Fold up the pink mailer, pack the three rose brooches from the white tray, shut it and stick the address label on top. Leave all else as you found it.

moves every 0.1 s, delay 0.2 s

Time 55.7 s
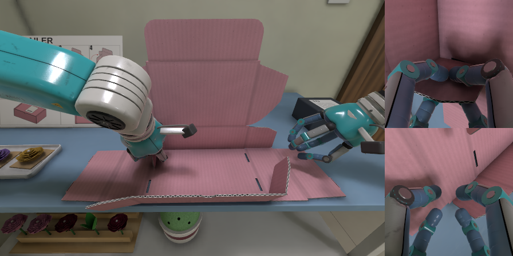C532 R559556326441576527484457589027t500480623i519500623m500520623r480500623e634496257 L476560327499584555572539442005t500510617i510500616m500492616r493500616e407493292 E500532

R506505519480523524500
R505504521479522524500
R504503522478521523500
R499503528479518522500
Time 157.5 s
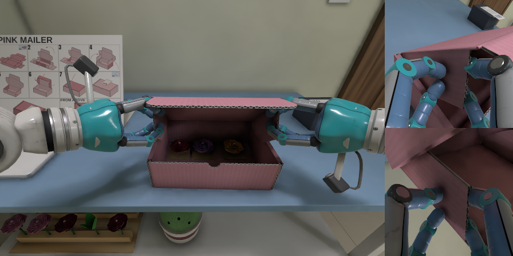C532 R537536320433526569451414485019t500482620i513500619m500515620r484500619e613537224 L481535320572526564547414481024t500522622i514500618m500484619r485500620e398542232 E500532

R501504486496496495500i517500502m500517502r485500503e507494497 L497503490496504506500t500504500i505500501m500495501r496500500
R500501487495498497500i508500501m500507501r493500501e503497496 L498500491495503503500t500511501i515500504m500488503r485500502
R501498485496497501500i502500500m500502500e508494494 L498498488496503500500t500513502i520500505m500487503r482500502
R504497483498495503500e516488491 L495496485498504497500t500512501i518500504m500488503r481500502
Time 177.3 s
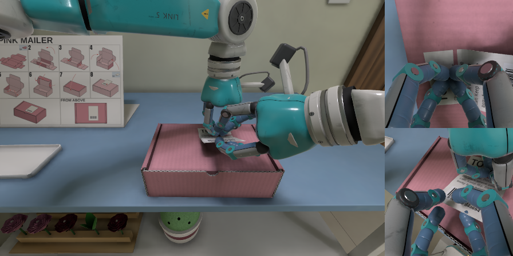C532 R513536308438553557562578495030t500485623i515500623m500528627r484500623e570550224 L515548329504600502569499428004t500510619i508500619m500492619r491500619e450487294 E500532

R500497496m500481492 Lt500503503i503500502
R500496495498500500500m500483493
R500497498496501500500m500498500 Lm500498502r498500502
R500497500494501500500m500503503 Lm500497502r497500502
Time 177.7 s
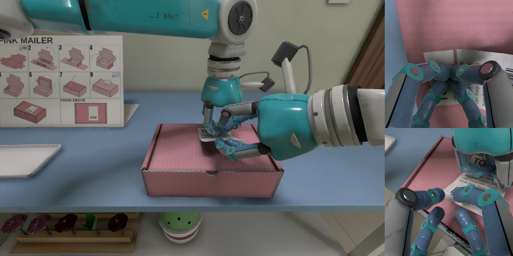C532 R513535307437553557562578496019t500484623i516500623m500516622r484500623e570550224 L515548330504600502569499428005t500510619i508500619m500492619r491500619e450487294 E500532

R500497499493500500500m500505503 Li504500502
R500497498493500500500m500503502 Lt500504503m500496503r495500503
R500497499494500500500 Lt500505503i505500503m500495503
R500497499495500500500
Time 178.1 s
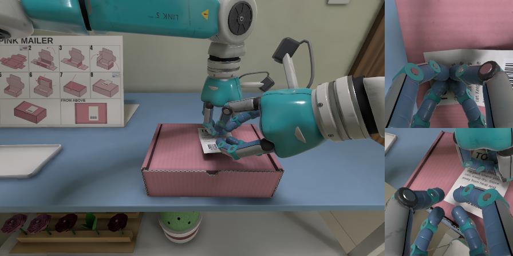C532 R513535306437557553562578489017t500484623i516500623m500514622r484500623e568550226 L515548330504600502569499428005t500509619i508500619m500492619r491500619e450487294 E500532

Li506500503m500494503r494500503
hold
Lt500506503
hold
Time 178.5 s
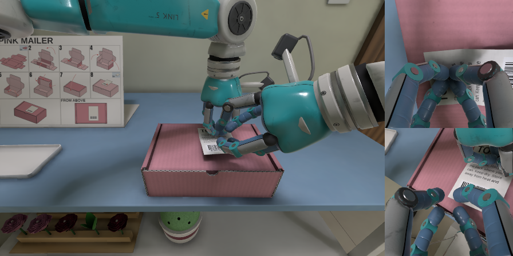C532 R513534305437560549562577484018t500484623i516500623m500516623r484500623e567550229 L515548330504600502569499428005t500509619i509500620m500492619r491500619e450487294 E500532

hold
Lt500505503i505500503m500495503r495500503
R499501503 Lt500504503i504500503m500496503r496500503
Lt500503503i503500502m500497502r497500502
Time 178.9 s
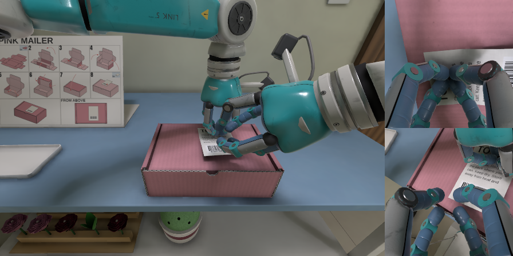C532 R513534305437560549562577484018t500484623i516500623m500516623r484500623e567550229 L515548330504600502569499428005t500510619i509500619m500492619r491500619e450487294 E500532

hold
Li504500502m500496502r496500502
Lt500505503m500495503r495500503
R502499501 Li505500503
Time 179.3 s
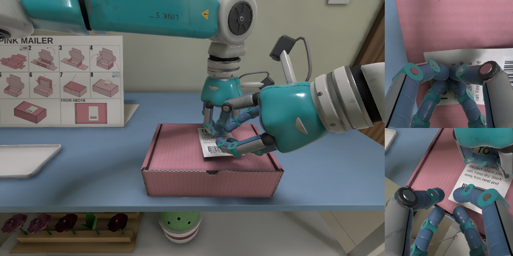C532 R513534306438560549562577484018t500484623i516500623m500516623r484500623e566550229 L515548330504600502569499428005t500509620i509500620m500492619r491500619e450487294 E500532

R514498498503499499500 Lm500494503r494500503
R529497497507497498500t500495500i505500500m500505500r496500500 L496509501i506500503
R542497502511496497500t500487500i513500500m500513500r487500500e539500488 L496500501t500506503
R550498509513495496500t500479500i521500500m500521500r479500500 L496490500
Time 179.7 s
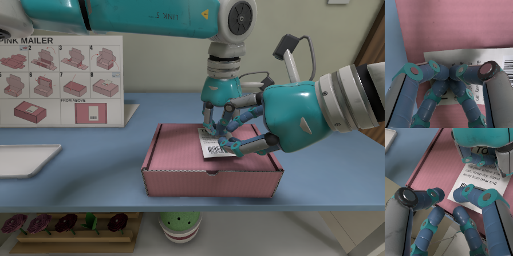C532 R515534305438560550562577486018t500484623i516500623m500516623r484500623e568550228 L515548330504600502569499428005t500509619i509500620m500492619r491500619e450487294 E500532

R552498516514495496500t500481500i520500500m500520500r480500500 L498486494t500507503i507500503m500493503r493500503
R551498519514496496500 L499486486t500509501i510500501m500490501r490500501e490500502
R550498520514496496500r493500500 L500495483t500511501i512500501m500487501r488500501
R547498520513496496500 L500504485t500509500i510500500
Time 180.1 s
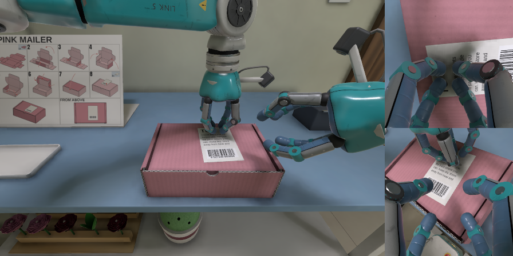C532 R535533308437554556567574504054t500466623i532500623m500532623r467500623e585549223 L514545329503600502570499428016t500515622i514500622m500486622r485500622e448486295 E500532

R541499518511497496500 L500511490i507500500
R534499514509498497500 L499513495r497500500
R525499510507499498500 L499510498t500501500
R518499507505499498500 L500507499
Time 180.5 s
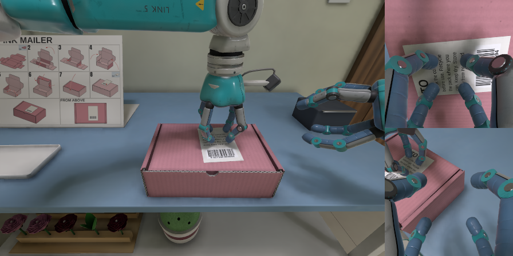C532 R555532317437546562570568521066t500461623i539500623m500539623r461500623e599545223 L514546323503600502570499428039t500526623i525500623m500474623r474500623e445488295 E500532

R509500504 L500507499
R503499502 L500506499m500498501r498500501
L500499499
L500492498i501500501m500498502
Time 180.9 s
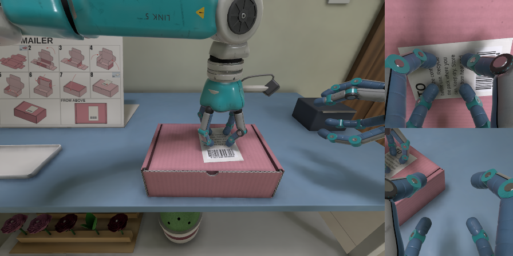C532 R563532321437543564572564528066t500460623i539500623m500539623r461500623e603543223 L514548323503600502570500428040t500527623i527500623m500474622r474500622e445489295 E500532

L499487492r498500501
L499487483r500500501
L500495479m500501499r501500500
L500504481i499500500m500501499
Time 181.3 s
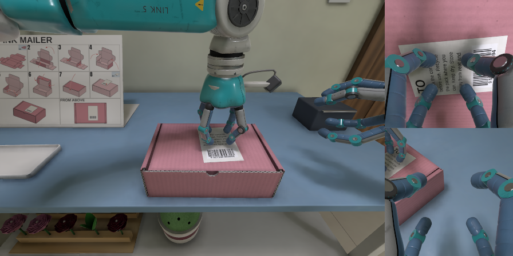C532 R563532321437543564572564527066t500460623i539500623m500539623r461500623e603543223 L513545321503600502570500428042t500527623i528500623m500472624r472500623e444488295 E500532

L500511488
L500514495
L500510499
L500507499
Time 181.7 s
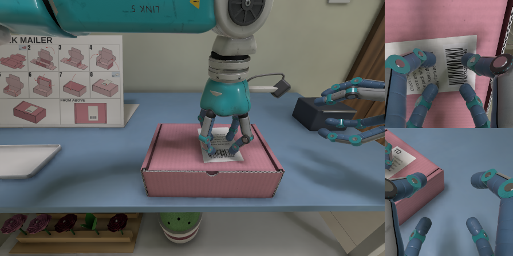C532 R563532321437543564572564527066t500460623i539500623m500539623r461500623e603543223 L513546314503600502570499428041t500527623i527500624m500473623r473500623e442490295 E500532

hold
L500506499
L500501499r500500501
L500495499m500500501
L500489500
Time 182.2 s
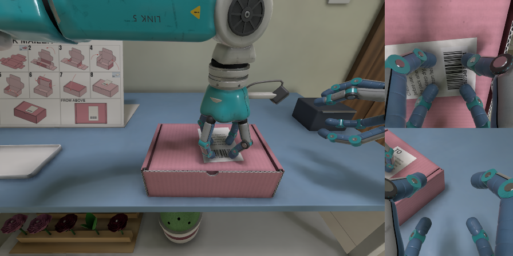C532 R563532321437543564572564527066t500460623i539500623m500539623r461500623e603543223 L514548314503600502570500428041t500527623i527500623m500473623r473500623e442490295 E500532

L499480501500500499500t500504500i504500500m500496501r496500500
L494468508502500496500t500513500i513500500m500488500r488500500
L488459517503500494500
L484462528504500493500e478487505
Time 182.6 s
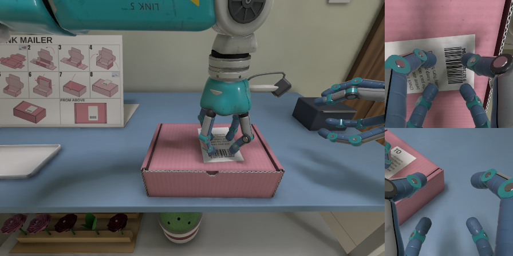C532 R563532321437543564572564527066t500460623i539500623m500539623r461500623e603543223 L513544314503600502570499428042t500528623i527500623m500472623r472500624e441488295 E500532

L484472535503500493500
L486480534503500495500
L489483529503500496500
L492487522502500497500
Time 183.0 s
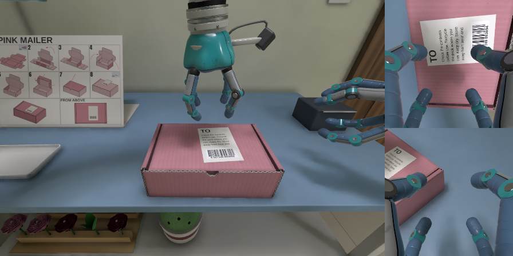C532 R563532321437543564572564527066t500460623i539500623m500539623r461500623e603543223 L508529325513599507569496428065t500540623i539500624m500461623r461500624e433482298 E500532

R500499499 L494490515501500497500
L496494508
hold
hold
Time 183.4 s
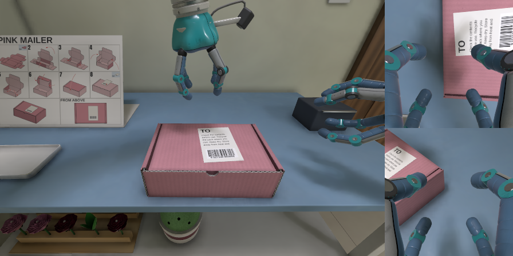C532 R563532321437543564572564527066t500460623i539500623m500539623r461500623e603543223 L504524336518598509569494428066t500540623i540500624m500461623r461500624e430479298 E500532

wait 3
R500498498
R500498497
hold
hold
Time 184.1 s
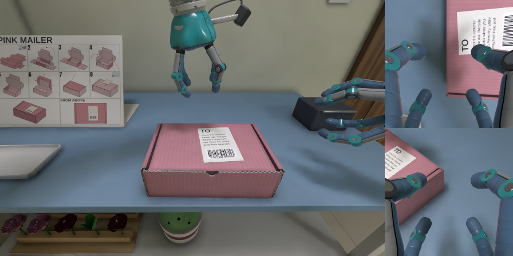C532 R563532320437543564572564527066t500460623i539500623m500539623r461500623e603543222 L504523336518598510569494428066t500540623i540500624m500461623r461500624e430479298 E500532

hold
hold
hold
hold
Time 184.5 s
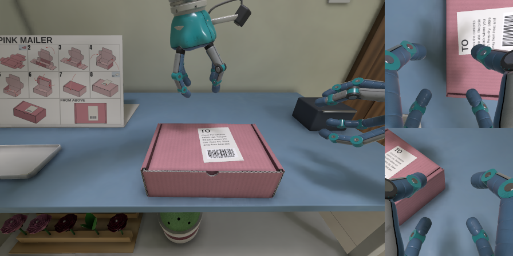C532 R563532320437543564572564527066t500460623i539500623m500539623r461500623e603543222 L504523336518598510569494428066t500540623i540500624m500461623r461500624e430479298 E500532

hold
hold
hold
hold
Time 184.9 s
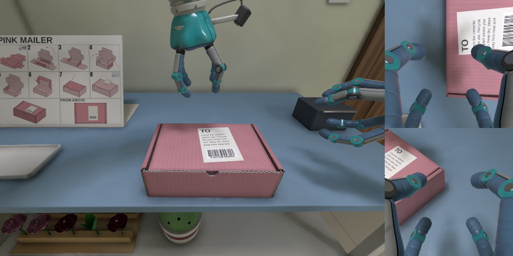C532 R563532320437543564572564527066t500460623i539500623m500539623r461500623e603543222 L504523336518598510569494428066t500540623i540500624m500461623r461500624e430479298 E500532

done
